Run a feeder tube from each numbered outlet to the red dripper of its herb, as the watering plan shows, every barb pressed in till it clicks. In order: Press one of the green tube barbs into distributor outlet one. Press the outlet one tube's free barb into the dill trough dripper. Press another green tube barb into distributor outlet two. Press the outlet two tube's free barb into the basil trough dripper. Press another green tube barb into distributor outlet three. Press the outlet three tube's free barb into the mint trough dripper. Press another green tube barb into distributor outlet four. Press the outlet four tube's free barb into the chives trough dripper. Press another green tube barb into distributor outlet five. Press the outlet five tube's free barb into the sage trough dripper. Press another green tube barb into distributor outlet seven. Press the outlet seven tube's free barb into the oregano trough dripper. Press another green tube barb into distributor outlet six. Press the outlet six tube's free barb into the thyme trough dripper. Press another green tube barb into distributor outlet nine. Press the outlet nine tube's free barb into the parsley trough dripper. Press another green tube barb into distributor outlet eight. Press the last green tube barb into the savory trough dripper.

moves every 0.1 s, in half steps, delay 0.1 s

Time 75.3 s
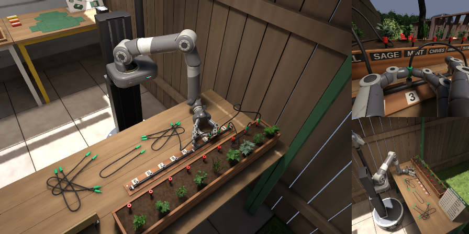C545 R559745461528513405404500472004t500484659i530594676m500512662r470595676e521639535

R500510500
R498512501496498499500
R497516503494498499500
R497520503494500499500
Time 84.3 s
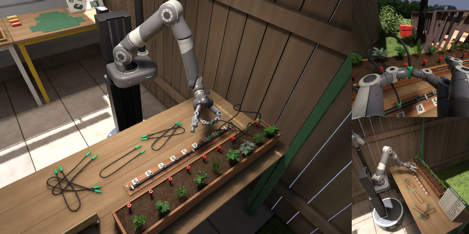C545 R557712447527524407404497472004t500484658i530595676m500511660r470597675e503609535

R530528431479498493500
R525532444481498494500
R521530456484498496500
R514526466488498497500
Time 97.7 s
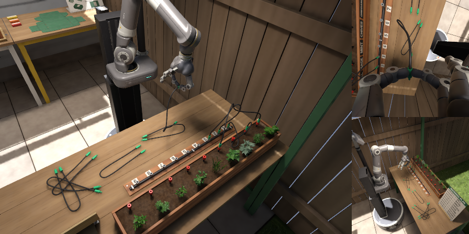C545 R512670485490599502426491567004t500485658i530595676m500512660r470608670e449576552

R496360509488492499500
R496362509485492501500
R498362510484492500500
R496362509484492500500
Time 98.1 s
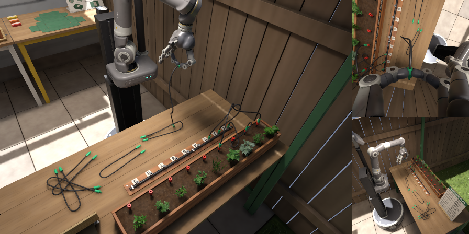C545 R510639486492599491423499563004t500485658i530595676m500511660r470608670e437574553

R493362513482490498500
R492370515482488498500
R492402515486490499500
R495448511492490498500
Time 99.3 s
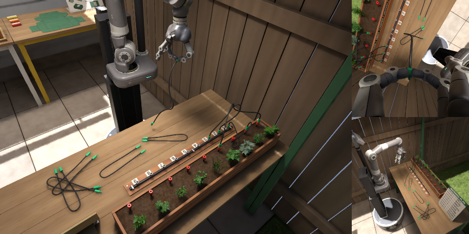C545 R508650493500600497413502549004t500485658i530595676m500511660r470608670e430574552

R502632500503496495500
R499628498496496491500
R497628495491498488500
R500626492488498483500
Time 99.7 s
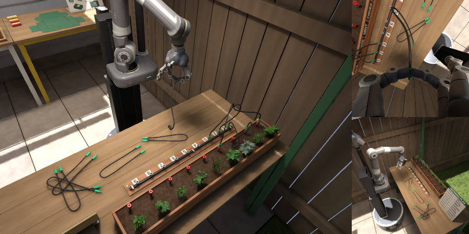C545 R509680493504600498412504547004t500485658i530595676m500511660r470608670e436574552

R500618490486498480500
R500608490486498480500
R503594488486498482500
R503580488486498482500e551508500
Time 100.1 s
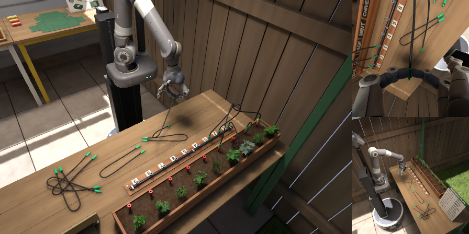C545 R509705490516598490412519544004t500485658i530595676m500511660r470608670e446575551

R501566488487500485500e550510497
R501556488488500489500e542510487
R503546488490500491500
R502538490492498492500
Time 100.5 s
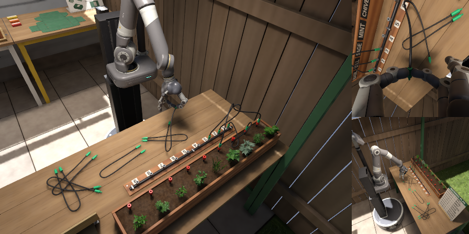C545 R510720488525595482415531542004t500485658i530595676m500511660r470608670e456577549

R502532490493498494500
R502524490495500497500
R506520493495500497500
R506518493495498497500e499506469
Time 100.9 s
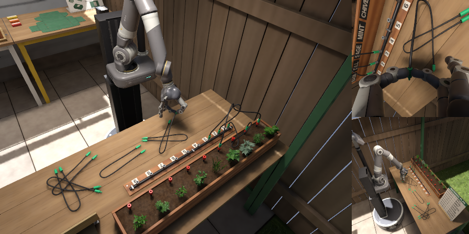C545 R511727486529593477416536540004t500485658i530595676m500511660r470608670e458579542

R507514489494496501500e502506472
R511514486491496504500e503508470
R520512478484494507500e505510462
R531512466472488514500e521516462
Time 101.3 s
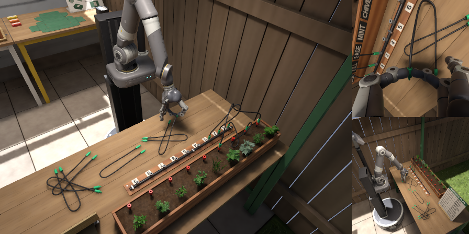C545 R513730483528592472414537535004t500485658i530595676m500511660r470608670e459581535

R539512458461482520500e545522474
R546510453452478520500e564530482
R548508452446476518500
R546506451441478515500
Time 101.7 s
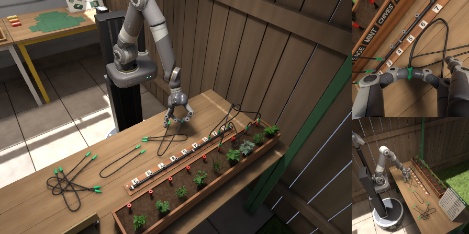C545 R522733472521583448406531511004t500485658i530595676m500511660r470608670e472587529

R546508451440478511500
R546510453441478505500
R541512454442480503500
R541514456442484501500
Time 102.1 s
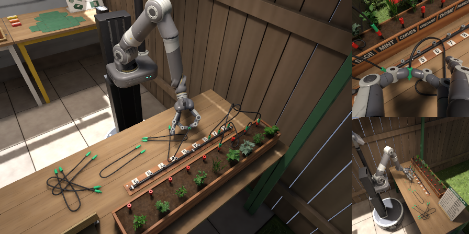C545 R531734461526556422404522483004t500485658i530595676m500511660r470608670e492602524

R543518459444488501500
R540526462446494504500
R534532467452500505500
R526532475463502508500
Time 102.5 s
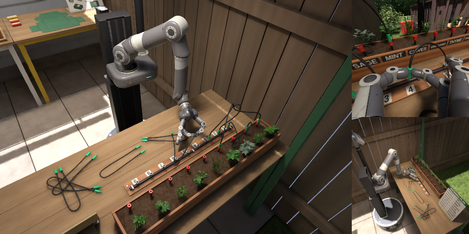C545 R540739451531523408405508470004t500485658i530595676m500511660r470608670e512628525

R518526484473504508500
R508512492485502503500
hold
R500498500
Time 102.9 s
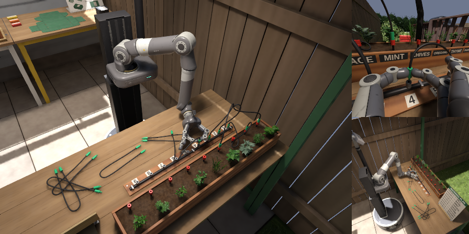C545 R543743448528509405404500471004t500485658i530595676m500512660r470608670e518639527

hold
hold
R502506500
R504512499498500500500
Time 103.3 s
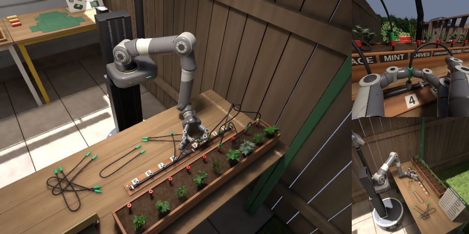C545 R543743448529509405404500471004t500485658i530595676m500512660r470608670e518639527

R502512499
R500510500
R500510502
R500510502498500500500
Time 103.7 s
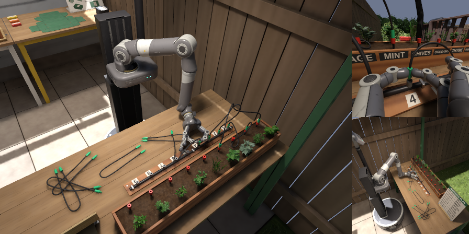C545 R543745448529508405404500471004t500485658i530595676m500512660r470608670e519642527

R500514502496500499500
R499518504494500499500
R499520504
R499524504498500500500
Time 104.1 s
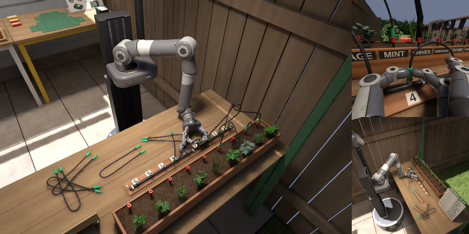C545 R543747448529504404404500471004t500485658i530595676m500512660r470608670e521646528

R499530504
R500528502
R500528502
hold
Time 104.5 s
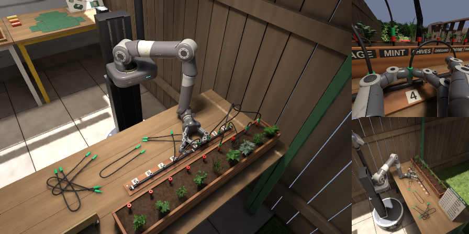C545 R543748448529502404404500471004t500485657i530595676m500512660r470608670e522649528

hold
R500516502
R500506502t500512493m500480487
R500504502t500504498m500492496
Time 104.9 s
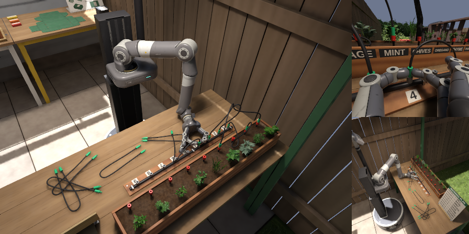C545 R543748449529504404404500471004t500485657i530595676m500512660r470608670e522648528

Rt500499500m500501500
Rt500498500m500502500
R500504500t500496500m500503500
R500500500t500495500m500504500
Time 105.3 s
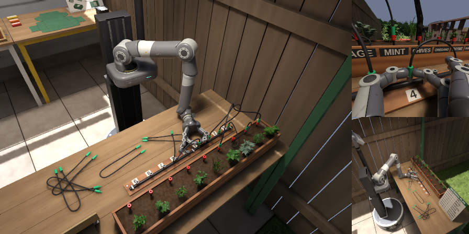C545 R543749449529504404404500471008t500483658i530595676m500514661r470608670e522648528

R499498504t500491500i500514492m500510500r500508494
R495496513t500494500i500517491m500508500
R493494523i500517490r500509493e500492508
R495490530504500501500i500515490m500501499r500510492
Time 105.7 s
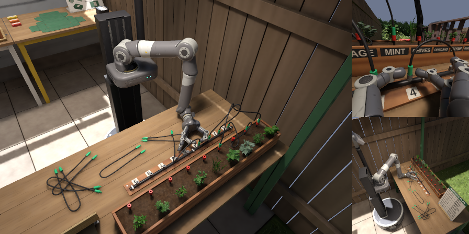C545 R542748452529504404404500471023t500476658i530610668m500522661r470615665e522647530

R499488533508500502500i500514490r500509493
R508488545515500506500
R515488557523502507500i500506495
R520482564533502510500r500502498
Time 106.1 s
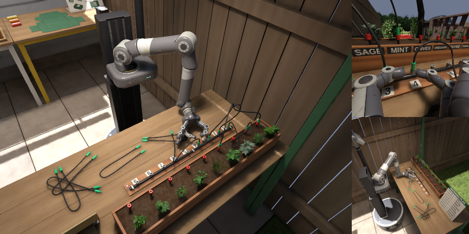C545 R544745462528516405404500471023t500475658i530623658m500522660r470622659e519636532

R520478562538500511500
R504474544536500513500i500501499r500503497
R486476525531500516500
R468484513536504521500e425418470
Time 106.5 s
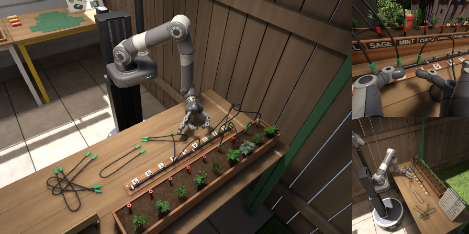C545 R545741472525542413404498472023t500475658i530624657m500522660r470622659e506615531

R455492508544506523500
R450498505546508521500
R448500504544510521500
R448502504543510518500
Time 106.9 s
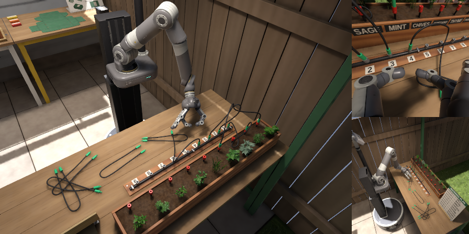C545 R534741475511571430403490476023t500475658i530625657m500522660r470622659e489600525

R449504500542508514500
R449504498540508511500
R451506499537510511500
R453506499537510509500
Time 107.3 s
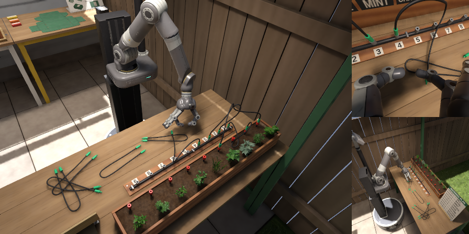C545 R522742476499588453403488479023t500475658i530625657m500522660r470622659e477594520

R453506497537510507500
R451508497538508505500
R453510497538508503500
R453512497540508503500
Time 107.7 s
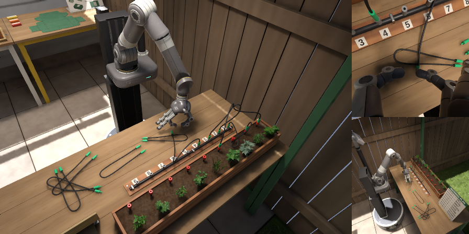C545 R512744476494598479402490482023t500475658i530625657m500522660r470622659e464594509

R453516497542508504500
R466516498531506501500
R482514498516502500500
R494508501508500500500e483514477
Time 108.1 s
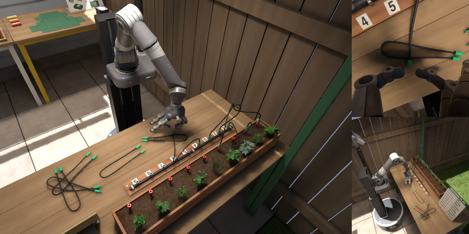C545 R505746477492600500402493484023t500475658i530625657m500522660r470622659e454599497

Re489508487
hold
hold
R500524502491502502500
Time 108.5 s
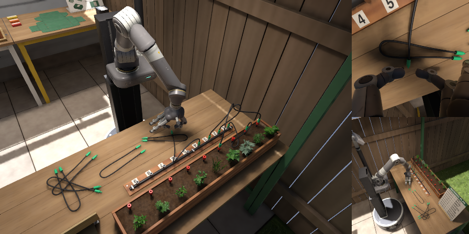C545 R505747477493600502402493484023t500475658i530625657m500522660r470622659e452600495

R497546503484504500500t500503500m500497500r500503498
R499546504488504499500t500503499i500498501m500496499r500502498
R500536502t500503500i500501500m500497500r500502498
R498530500t500503499i500498501m500495498r500499501
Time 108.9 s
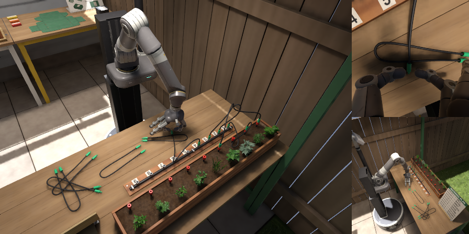C545 R504756477492600494401491487018t500478657i530623658m500519659r470624658e461603496

R500526500t500502501i500501499m500498501r500501499
R500518500t500503500m500496501
R500510500t500504500i500502499m500497501
Rt500504500m500496500
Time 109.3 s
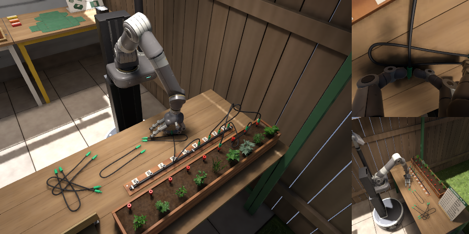C545 R504761477492600494401491487012t500481658i530624657m500515660r470624657e463606494

Rt500504500m500495500
Rt500504500m500495500
Rt500501499i500499501m500496498r500499501
Rt500507495i500496503m500487492r500494505
